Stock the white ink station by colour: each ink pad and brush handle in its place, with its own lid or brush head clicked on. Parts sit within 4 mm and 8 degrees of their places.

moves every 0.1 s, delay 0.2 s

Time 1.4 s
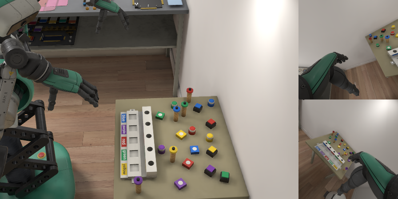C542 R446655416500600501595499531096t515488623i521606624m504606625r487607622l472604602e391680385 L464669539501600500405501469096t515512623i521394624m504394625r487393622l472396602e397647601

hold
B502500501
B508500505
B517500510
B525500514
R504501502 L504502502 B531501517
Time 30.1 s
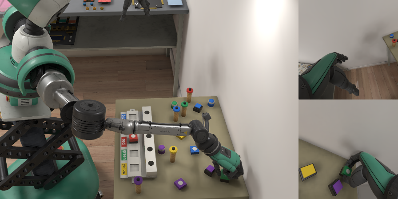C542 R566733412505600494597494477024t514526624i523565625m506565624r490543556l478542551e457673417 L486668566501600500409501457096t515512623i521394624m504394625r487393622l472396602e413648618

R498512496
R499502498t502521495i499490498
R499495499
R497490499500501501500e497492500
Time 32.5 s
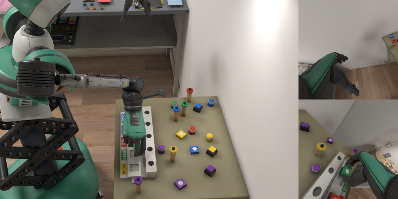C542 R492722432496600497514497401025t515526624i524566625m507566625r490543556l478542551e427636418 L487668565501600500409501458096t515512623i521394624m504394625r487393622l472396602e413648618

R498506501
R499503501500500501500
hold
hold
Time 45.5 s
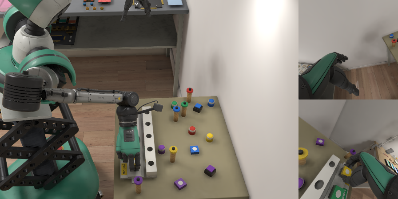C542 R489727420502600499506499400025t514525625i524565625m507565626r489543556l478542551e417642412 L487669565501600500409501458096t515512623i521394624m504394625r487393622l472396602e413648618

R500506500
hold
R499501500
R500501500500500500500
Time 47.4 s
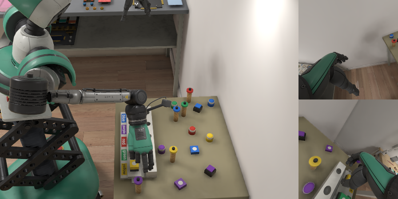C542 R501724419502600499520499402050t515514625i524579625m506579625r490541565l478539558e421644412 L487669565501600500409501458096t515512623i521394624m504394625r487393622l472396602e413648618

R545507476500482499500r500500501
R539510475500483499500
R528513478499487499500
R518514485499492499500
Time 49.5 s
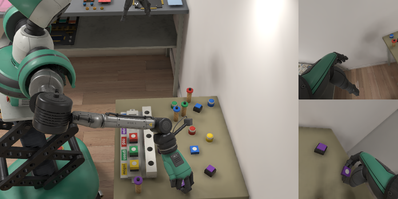C542 R528736405502600499555498416029t515523625i524567626m506568625r490540566l479539560e435658408 L487669565501600500409501458096t515512623i521394624m504394625r487393622l472396602e413648618

R502493501t501507499i499497499m500498499r500500499l500500499
R508486503500498500500t501513497i499494498m500496498r500500497l500500498
R517482507500495500500t502517495i499492498m499494497l501500497
R529482513500492500500t501516496r500500497
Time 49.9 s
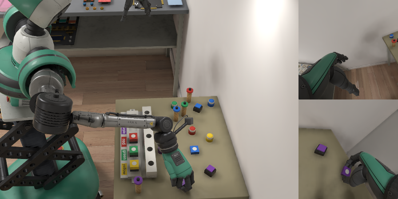C542 R528735406502600499555498416028t515524625i524566625m506567626r490540566l479539560e435658408 L487669565501600500409501458096t515512623i521394624m504394625r487393622l472396602e413648618

R539486518500489500500i499491498m500493498r500500497l501501497
R544490520499488500500m500493498r500500497
R542495519499489499500r500500497l500500498
R532499515500491499500r500500497l500500498
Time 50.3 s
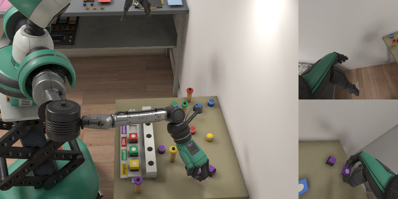C542 R542727412501600499566499425025t515526624i524566625m506567625r490540562l479539556e441665408 L487669565501600500409501458096t515512623i521394624m504394625r487393622l472396602e413648618

R522501510500494499500
R512502506500497499500r500501497l500501498
R505504503
hold
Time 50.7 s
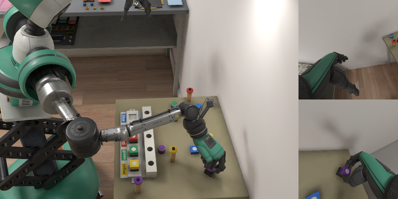C542 R554727418501600500574499432025t515526624i524565626m506567625r490540559l479540553e451687412 L487669565501600500409501458096t515512623i521394624m504394625r487393622l472396602e413648618

R499501500r499501499l500501499
hold
hold
R500502500500503500500t502519495i498490497m500491497r500501499
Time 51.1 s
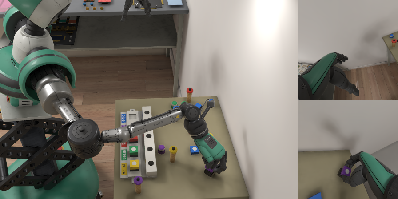C542 R554728418501600500574499433025t515526624i524565626m506567625r490541557l479541552e452689412 L487669565501600500409501458096t515512623i521394624m504394625r487393622l472396602e413648618

R500505499499505499500t504531489i497484495m499486494r500501500
R500508499499504499500t505537484i497480493m499482492
R500509500t505538484r500501500
R500510500l500501500
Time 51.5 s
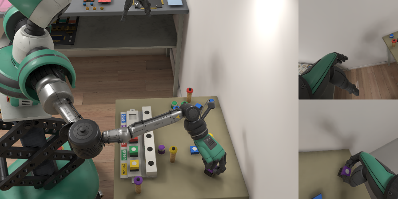C542 R554730418502600499571498429024t515526624i523565625m506566625r490542556l478541551e453690413 L487669565501600500409501458096t515512623i521394624m504394625r487393622l472396602e413648618

R499510501i497479492m499482492
R499512501
R500516501
R500520501
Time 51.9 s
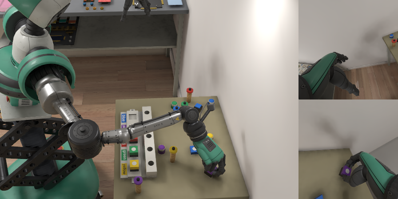C542 R554732418503600499570497429024t515527624i523566625m506566625r490543556l478542551e452690413 L487668565501600500409501458096t515512623i521394624m504394625r487393622l472396602e413648618

R499523501i498480493r500500499
R499523500
hold
R500522500
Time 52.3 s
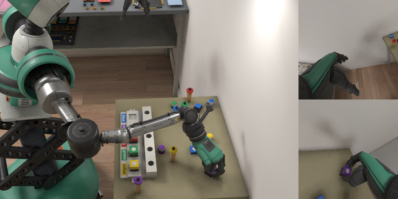C542 R554733418505600498570495429024t515527624i523566625m506566624r490543556l478542551e452690413 L486668566501600500409501458096t515512623i521394624m504394625r487393622l472396602e413648618

hold
R500520500t504535486i498481494m500484494l500500499
R500510500t503531489i499483495m500486495
R500500500t503528490i499485495m499487495
R499494502500498502500t502524492i499487496m499489496
R497489505500495501500t502521494i498488497m499490497
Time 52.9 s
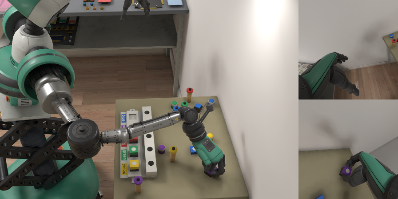C542 R554733418504600498570496429024t515527624i523566626m507566625r490543556l478542551e452690413 L486669566501600500409501457096t515512623i521394624m504394625r487393622l472396602e413648618

R490484513500488500500i498489497
R484484522500480500500
R479488529500473501500
R476490532501470501500
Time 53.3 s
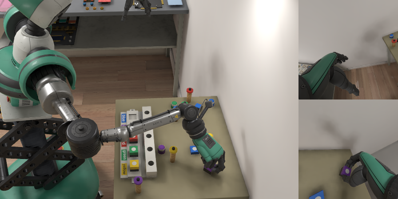C542 R553729420502600499576497435025t515526624i523566626m506566625r490543556l478542550e450685411 L487669565501600500409501458096t515512623i521394624m504394625r487393622l472396602e413648618

R473492531501469501500
R472493530501469501500
R472494529501468500500
R472494528501468500500
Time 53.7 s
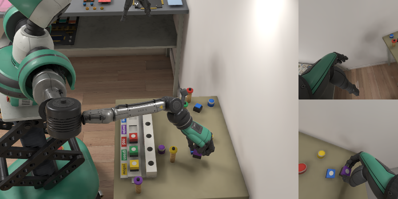C542 R544724432502600499594497467025t515526624i523566626m506566625r490543556l478542550e440661409 L487668565501600500409501458096t515512623i521394624m504394625r487393622l472396602e413648618

R471495526501468500500
R470495526501468501500
R469496525501468501500
R468496524501468500500
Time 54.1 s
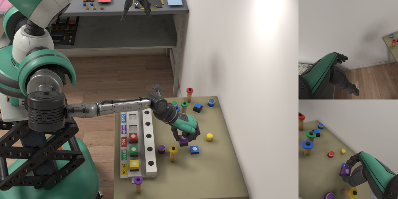C542 R531722445503600500598497518025t515526624i523566626m506566625r490543556l478542550e430655408 L487668565501600500409501458096t515512623i521394624m504394625r487393622l472396602e413648618

R467497522501468500500
R467497521500467501500
R466498520500467501500
R465498519501468501500
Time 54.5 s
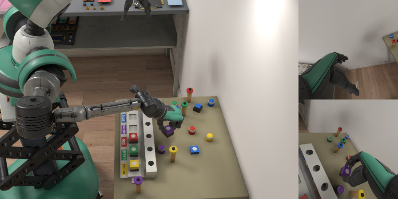C542 R517721454502600501580498560025t515526624i523566626m506566625r490543556l478542550e422659405 L487669565501600500409501458096t515512623i521394624m504394625r487393622l472396602e413648618

R463499517501468501500
R463499516500468500500
R463502515500469500500
R465507512500471501500
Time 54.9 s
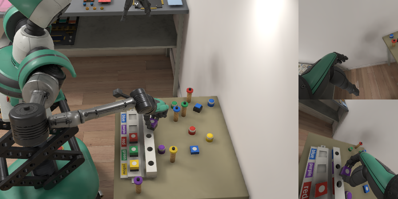C542 R502720462501600501544498590025t515526624i523566626m506566625r490543556l478542550e419664403 L487669565501600500409501458096t515512623i521394624m504394625r487393622l472396602e413648618

R473512508500478501500
R483514506500486501500
R492512503500493501500
R497509501
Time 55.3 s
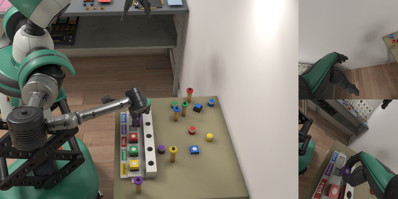C542 R488723467501600501506499600025t515526624i523566626m506566625r490543556l478542550e417666402 L487669565501600500409501458096t515512623i521394624m504394625r487393622l472396602e413648618

hold
R500501500
hold
hold
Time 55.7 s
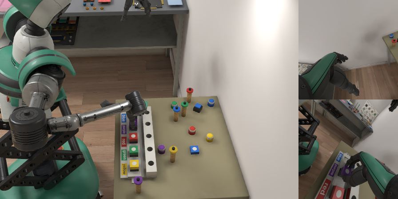C542 R486727468500600501500499600025t515526624i523566626m506566625r490543556l478542550e418667402 L487669565501600500409501458096t515512623i521394624m504394625r487393622l472396602e413648618

R499500499501497500500
R498501499501495500500t501521494m500490496
R498502499
R499503500
R499505500
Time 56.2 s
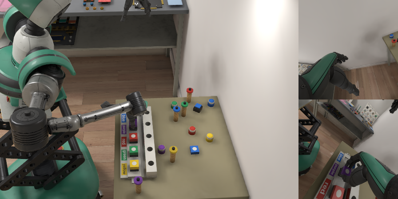C542 R486727467500600502497498600025t515526624i523566626m506566625r490543556l478542550e419667402 L487669565501600500409501458096t515512623i521394624m504394625r487393622l472396602e413648618

R499507500
R500506500
hold
hold
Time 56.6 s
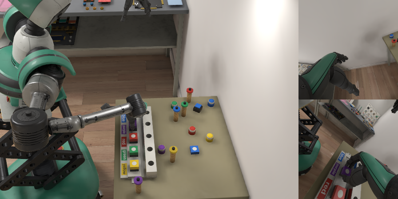C542 R486729467500600502496498600025t515526624i523566626m506566625r490543556l478542550e419667402 L487669565501600500409501458096t515512623i521394624m504394625r487393622l472396602e413648618

R500500500t501516496i499492498m500493498
Rt500506499i500497499m500497499
R500499499t500499500i500501500m500501500
R500498499t500499500i500501500m500501500
R500498500t500498500i500502500m500502500
R500497500t500498500i500502500m500502500
